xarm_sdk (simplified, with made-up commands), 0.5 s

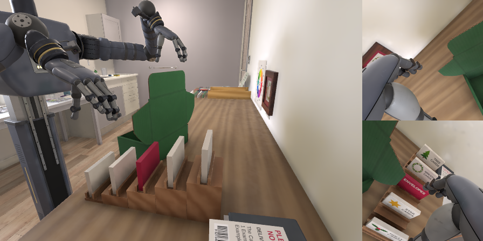R 493 -148 209, 8 0 -100, 98 20 8, 96, tips 15 -12 123, 21 106 124, 4 106 125, -13 107 122, -28 104 102. L 486 265 336, 0 0 -100, -100 0 0, 96, tips 15 12 123, 21 -106 124, 4 -106 125, -13 -107 122, -28 -104 102. Camera 859 -444 327, -40 86 -31, 91 41 -2
right.set_servo_cartesian([492.8, -147.5, 209.3, 175.4, 0.7, 101.3])
right.set_gripper_position(850)
right.move_thumb(14.9, -12.0, 123.1)
right.move_index(21.1, 105.7, 124.2)
right.move_middle(3.9, 106.3, 125.3)
right.move_ring(-12.5, 106.7, 121.6)
right.move_little(-28.1, 104.4, 102.2)
left.set_servo_cartesian([485.7, 265.1, 335.8, 179.9, 0.0, -90.0])
left.set_gripper_position(850)
left.move_thumb(15.1, 12.0, 123.1)
left.move_index(21.1, -105.7, 124.2)
left.move_middle(4.0, -106.2, 125.3)
left.move_ring(-12.5, -106.9, 121.5)
left.move_little(-28.1, -104.4, 102.2)

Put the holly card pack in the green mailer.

right.set_servo_cartesian([476.1, -149.4, 179.4, 174.2, 0.2, 100.5])
left.set_servo_cartesian([485.6, 265.0, 336.0, 180.0, 0.0, -90.1])
